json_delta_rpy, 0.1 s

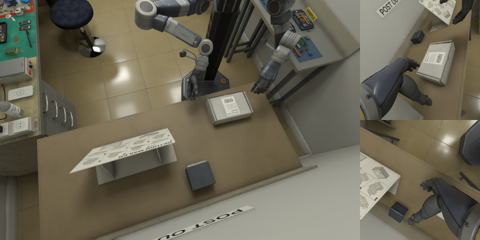R 520 -229 173, 96 -4 -27, -27 -23 -93, 96, tips 15 -9 124, 21 105 125, 4 102 126, -13 103 122, -28 98 105. L 433 121 167, 9 -8 -99, -87 49 -11, 96, tips 15 11 123, 21 -104 125, 4 -105 125, -13 -103 122, -28 -103 103. Base. Camera 956 -320 983, -35 3 -94, 0 100 3

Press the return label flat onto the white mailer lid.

{"right": {"position": {"x": -0.6, "y": -0.2, "z": -0.4}}, "left": {"position": {"x": -6.2, "y": 19.6, "z": 5.3}, "rotation": {"roll": -1.7, "pitch": -2.3, "yaw": 2.1}}}
